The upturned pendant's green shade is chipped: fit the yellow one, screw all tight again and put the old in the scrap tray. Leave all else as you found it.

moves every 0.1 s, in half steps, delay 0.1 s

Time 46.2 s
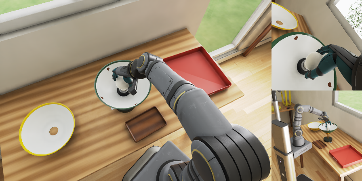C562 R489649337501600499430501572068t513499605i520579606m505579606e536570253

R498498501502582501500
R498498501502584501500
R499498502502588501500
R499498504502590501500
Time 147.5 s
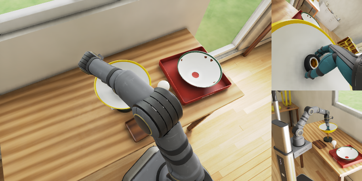C562 R489662337499600500599501515068t513498605i520579606m506578605e514584279

R500498500501354498500t500503500
R500498500500354500500i500499500
R498498499500356500500
R500498500500360500500
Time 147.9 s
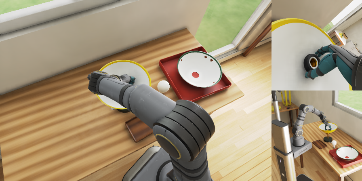C562 R489662337500600499554501584065t513501605i520578606m506578605e525575266

R500498500502374501500
R501500498499390502500
R500500500499404502500
R499498502499418502500
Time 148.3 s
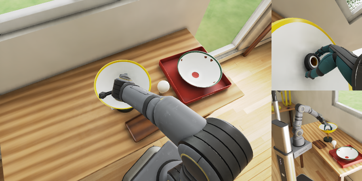C562 R489662336500600499488501599065t513501605i520578606m506578605e532571258

R501498504501432502500
R501498504502442501500
R501500504502446501500
R501500504500444500500
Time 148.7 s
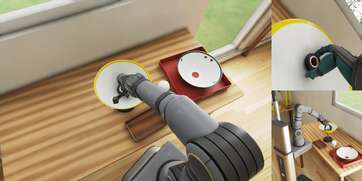C562 R489662336500600499453501588065t513501605i520578606m506578605e534571258

R499500504500438500500
R497498503500424500500e521506537
R496498501501412502500
R497496503501396502500
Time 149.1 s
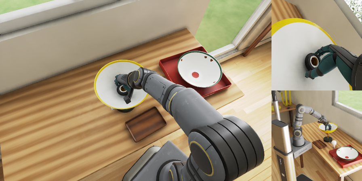C562 R489662337501600499422501563065t513501605i520578606m506578605e537572263

R498496501499378502500
R498498501499364502500
R499500502498358501500
R501502502500356500500
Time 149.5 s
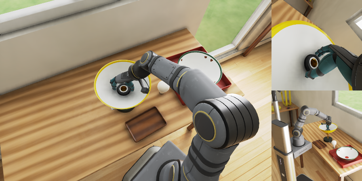C562 R488661337500600500400500494065t513501605i520578606m506578605e542578278

R502502501500356500500
R502502501501356498500
R502502501499356498500
R502502501499366498500
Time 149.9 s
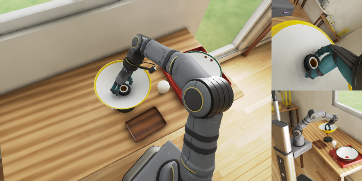C562 R488661337499600501437500422065t513501605i520578606m506578605e539590294

R500502500499386498500
R500502500501420498500
R500500500501454498500
hold
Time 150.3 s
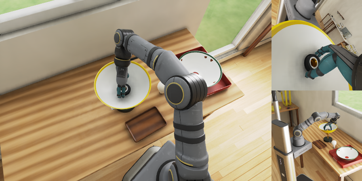C562 R489661337499600500486500401065t513501605i520578606m506578605e532598301

hold
R500500500501500498500
hold
Rt500502500i500498500m500497500
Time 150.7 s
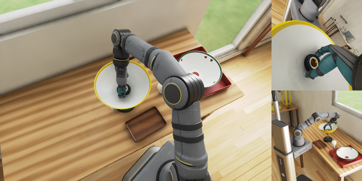C562 R489661337500600500489500401065t513501605i520578606m506578605e532598301

Rt500508500i500493500m500491500
R500500500500504500500t500511500i500489500m500488500
R500500500500518500500t500511500i500489500m500488500
R500500500500538500500t500509500i500491500m500499500
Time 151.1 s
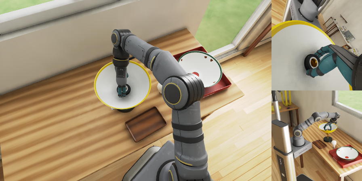C562 R489661337500600500486500401049t513508605i520569606m506570605e532598300

R499500502500576500500t500506500i500500499m500497500
R499500502500610500500t501514499i499497500m499493499
R500500500500634500500t502520497i499493499m499489498
R500500500500642500500
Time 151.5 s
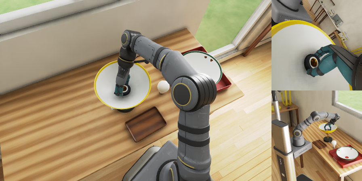C562 R488662337500600500437500422048t513509605i520569606m505571606e539591295

R500500500500644500500t502521497i499490499m500486497
R500500500500646500500
R500500500500646500500
R502500501500644500500
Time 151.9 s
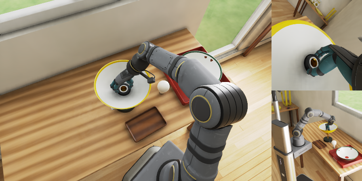C562 R488662337500600500400500495048t513509605i520568605m505570606e542578278

R502500501500636500500
R502500501501626498500
R502500499501610498500
R502500499500586500500
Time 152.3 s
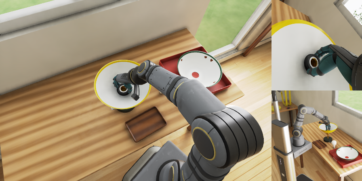C562 R488662337501600499424501565048t513510605i520569605m506571605e537572263

R502500499502568501500
R500500500500556500500
R500500500500552500500
R500500500498554499500
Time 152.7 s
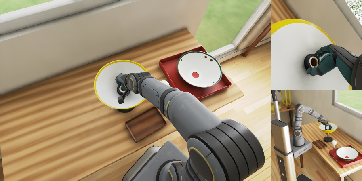C562 R489662337499600499453500588047t514510605i520569605m506571606e535571258

R501500498501560498500
R500500500501566498500
R500500500501570498500
R499500502501578498500
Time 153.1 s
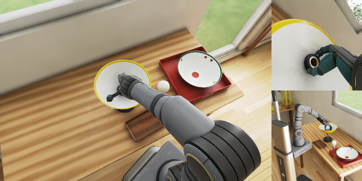C562 R489662337499600499487501599047t513510605i520569605m506571606e533571258

R499500502501598498500e459512528
R499500502501620498500
R499500502501636498500
R501500502501644498500
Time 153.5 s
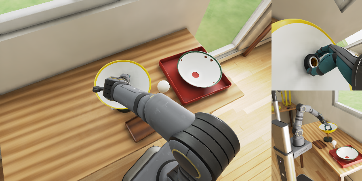C562 R489662337498600500549501587047t514510605i520569605m505571606e525574264

R502500501499646498500
R500500500499646498500
R500500500499646498500
R500500500498640499500
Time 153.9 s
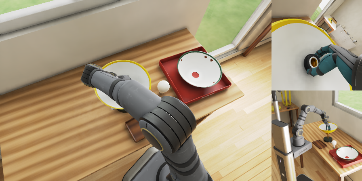C562 R489662337499600501598501521047t513509605i520568605m505570606e513583276

R500500500498622499500
R500500500498594499500
R500500500498558499500
Rt500521496i499491499
